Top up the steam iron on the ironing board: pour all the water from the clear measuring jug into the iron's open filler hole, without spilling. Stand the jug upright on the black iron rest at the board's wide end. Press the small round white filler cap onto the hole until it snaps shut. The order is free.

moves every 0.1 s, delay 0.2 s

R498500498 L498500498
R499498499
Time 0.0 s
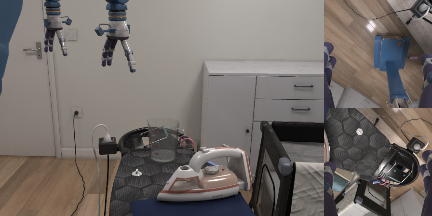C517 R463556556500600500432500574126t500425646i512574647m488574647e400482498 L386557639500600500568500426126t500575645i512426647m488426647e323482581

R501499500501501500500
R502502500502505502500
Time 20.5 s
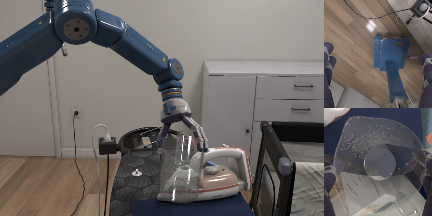C517 R513602480517585449581459459110t500438646i512566647m488564647e442511465 L386557639500600500568500426126t500575645i512426647m488426647e324482581

R491472528509501499500
R490467541507501499500
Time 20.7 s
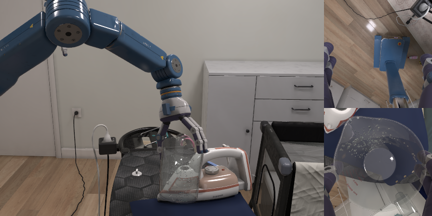C517 R512600481517591463580465452110t500438646i512566647m488564647e439510455 L386556638500600500568500426126t500575645i512426647m488426647e324482581

R490468550507500499500
R490473554507499499500
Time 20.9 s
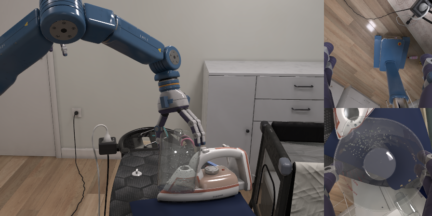C517 R511593488518593469580468449110t500438646i512566647m488564647e436505460 L386556638500600500568500426126t500575645i512426647m488426647e324482581

R492480556508498499500
R492487559510497499500
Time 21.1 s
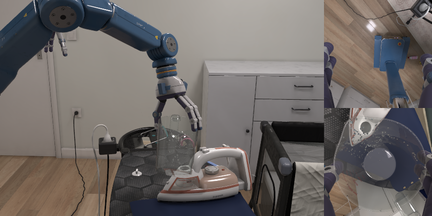C517 R510588497519594473580469448110t500438646i512566647m488564647e435502464 L386557639500600500568500426126t500575645i512426647m488426647e324482581

R492495560510497499500
R492501561510497498500
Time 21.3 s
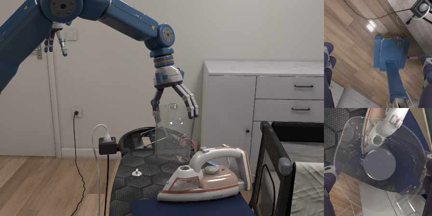C517 R508584510520596478580471448110t500438646i512566647m488564647e432498473 L386557639500600500568500426126t500575645i512426647m488426647e323482581

R492505562510496498500
R491508562510495499500
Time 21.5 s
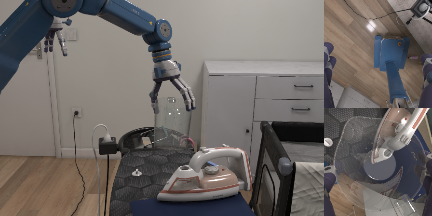C517 R507583527521597487581475447110t500438646i512566647m488564647e429497487 L386557639500600500568500426126t500575645i512426647m488426647e323482581

R489511560510495500500m500472503
R488513559510495500500
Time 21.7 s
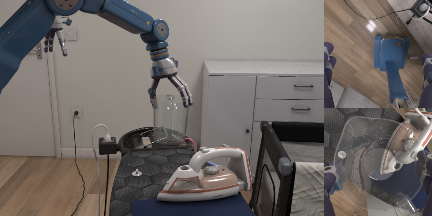C517 R506584541523597495583478448110t500438646i512566647m488564647e428498496 L386557639500600500568500426126t500575645i512426647m488426647e323482581

R487513559510495499500
R485514561510495499500
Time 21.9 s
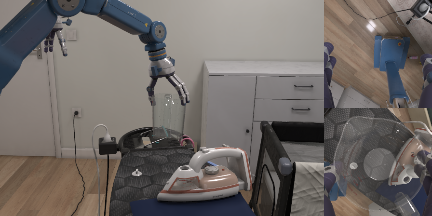C517 R504587554523597502584481450110t500438646i512566647m488564647e427500504 L386557639500600500568500426126t500575645i512426647m488426647e323482581

R482515560509494500500
R481516559509494500500
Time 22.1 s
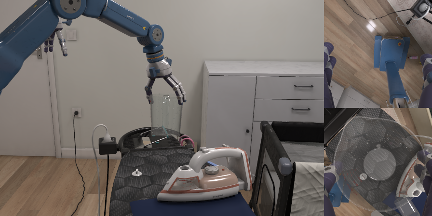C517 R501589567523597510586484452110t500438646i512566647m488564647e425503511 L386557639500600500568500426126t500575645i512426647m488426647e323482581

R479519556509494501500
R475522554509494502500
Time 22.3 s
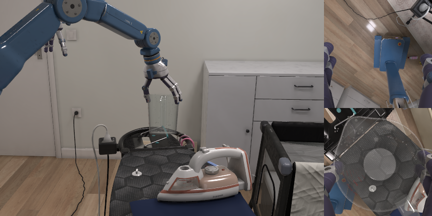C517 R499592577522596515588487454110t500438646i512566647m488564647e425506515 L386557639500600500568500426126t500575645i512426647m488426647e323482581

R473523553509493502500
R471524552509493502500
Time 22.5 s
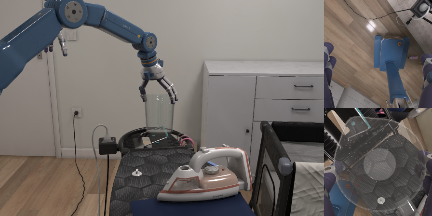C517 R494597593521595523590491457110t500438646i512566647m488564647e423513525 L386557639500600500568500426126t500575645i512426647m488426647e323482581

R470524548509493502500
R470527542509494503500
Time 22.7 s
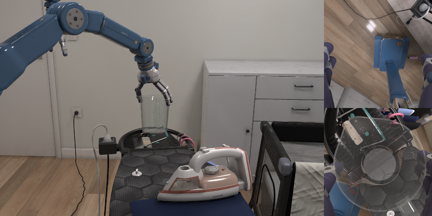C517 R489602605518594529592495461110t500438646i512566647m488564647e422519531 L386557639500600500568500426126t500575645i512426647m488426647e323482581

R472532531507495503500
R477535517504496503500
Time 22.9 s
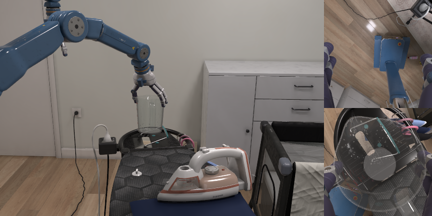C517 R484606617516592536594498465110t500438646i512566647m488564647e421526535 L386557639500600500568500426126t500575645i512426647m488426647e323482581

R482537504
R485537495500499502500
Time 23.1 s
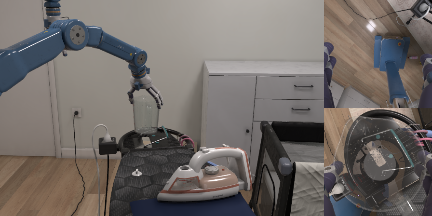C517 R481610623514590541595500467110t500438646i512566647m488564647e421529537 L386557639500600500568500426126t500575645i512426647m488426647e323482581

R486533489
R487527486
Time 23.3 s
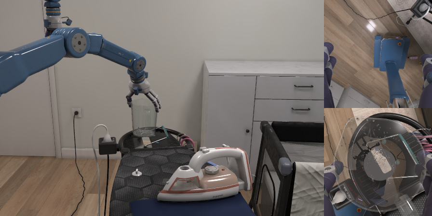C517 R480617628513589543595501469110t500438646i512566647m488564647e421537539 L386557639500600500568500426126t500575645i512426647m488426647e323482581

R487521485
R487517485
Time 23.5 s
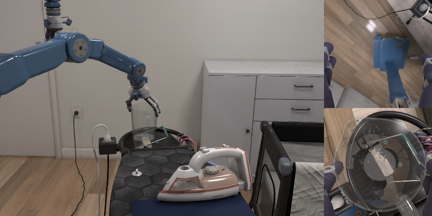C517 R480621628513589544595501469110t500438646i512566647m488564647e422539539 L386557639500600500568500426126t500575645i512426647m488426647e323482581

hold
R487513485
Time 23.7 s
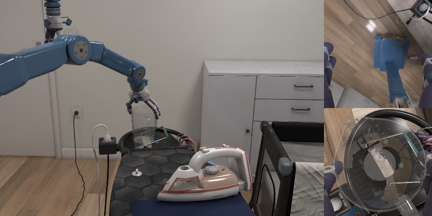C517 R480623628513589545595501469110t500438646i512566647m488564647e422540539 L386557639500600500568500426126t500575645i512426647m488426647e323482581

R487513485498499503500
hold
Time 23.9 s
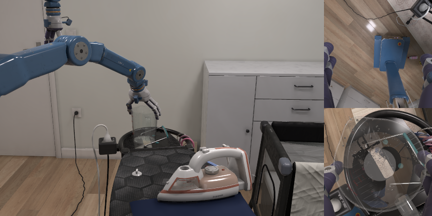C517 R480623629513588545595501469110t500438646i512566647m488564647e422540539 L386557639500600500568500426126t500575645i512426647m488426647e323482581

hold
hold
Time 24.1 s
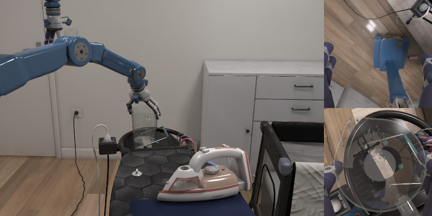C517 R480623629513588545595501470110t500438646i512566647m488564647e422541539 L386557639500600500568500426126t500575645i512426647m488426647e323482581

hold
R485513485
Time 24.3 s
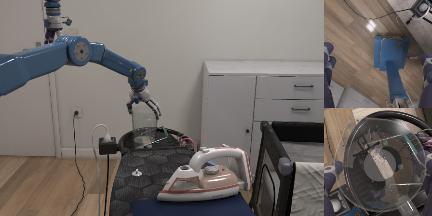C517 R480623629513588545595501470110t500438646i512566647m488564647e422541539 L386557639500600500568500426126t500575645i512426647m488426647e323482581

hold
hold
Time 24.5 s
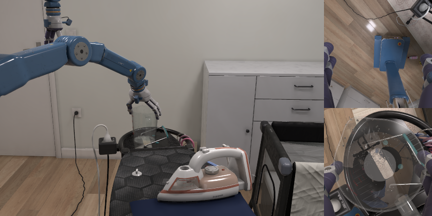C517 R480623629513588545595501470110t500438646i512566647m488564647e422541539 L386557639500600500568500426126t500575645i512426647m488426647e323482581

hold
R486515484t500513502i500491502m500486502
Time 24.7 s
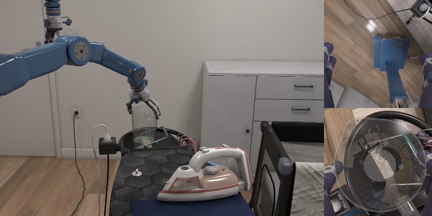C517 R480623629513588545595501470110t500438646i512566647m488564647e422540539 L386557639500600500568500426126t500575645i512426647m488426647e323482581

Rt500499500i500500501m500500501
Rt500498500i500502500m500502500
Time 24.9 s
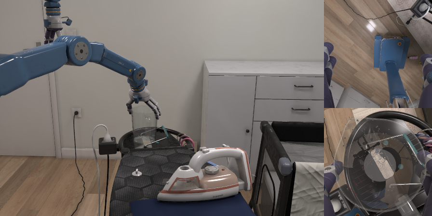C517 R480623629513588545595501470110t500438646i512566647m488564647e422540539 L386557639500600500568500426126t500575645i512426647m488426647e323482581

Rt500496500i500503500m500504500
Rt500493501i500504500m500506500
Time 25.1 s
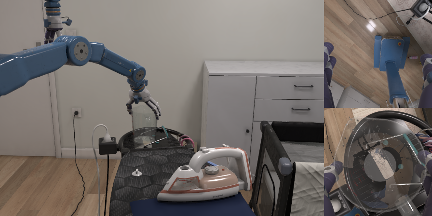C517 R480623629513588546595501470113t500437646i512568647m488566647e422540539 L386557639500600500568500426126t500575645i512426647m488426647e323482581

R486514484t500492501i500505500m500507500
Rt500490499
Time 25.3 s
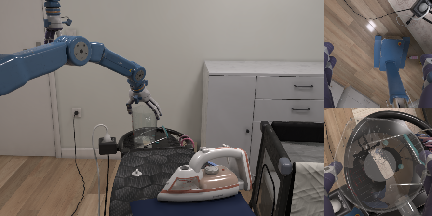C517 R480623629513588546595501470116t500435646i512569647m488567647e422540539 L386557639500600500568500426126t500575645i512426647m488426647e323482581

Rt500493498i500501500m500502500
Rt500498499
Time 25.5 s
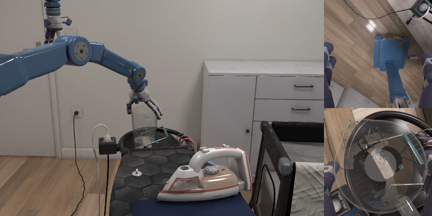C517 R480623629513588546595501470126t500429647i512573647m488572647e422540539 L386557639500600500568500426126t500575645i512426647m488426647e323482581

Rt500501500m500499500
hold
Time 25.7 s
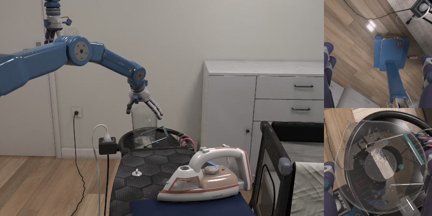C517 R480623629513588546595501470126t500423645i512574647m488575647e422540539 L386557639500600500568500426126t500575645i512426647m488426647e323482581

hold
R486512483496500503500
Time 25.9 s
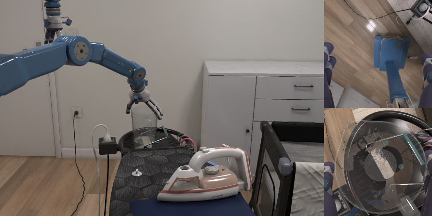C517 R480623629513588546595501470126t500424645i512574647m488575647e422540539 L386557639500600500568500426126t500575645i512426647m488426647e323482581

R486510483
R486502481
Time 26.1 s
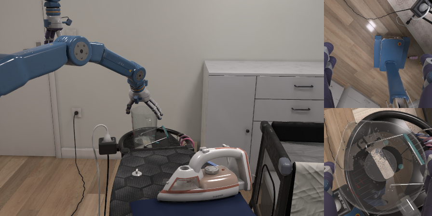C517 R480623629513588545595501470126t500425645i512574647m488574647e422540539 L386557639500600500568500426126t500575645i512426647m488426647e323482581

R486493479498499503500
R487481476498499501500
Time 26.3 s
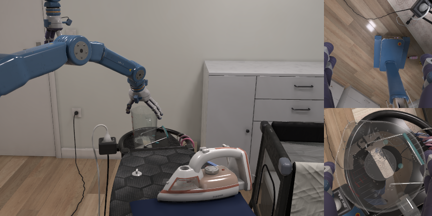C517 R480622628513588545595501470126t500425645i512574647m488574647e422538539 L386557639500600500568500426126t500575645i512426647m488426647e323482581

R488475472496498499500
R489477464491494495500
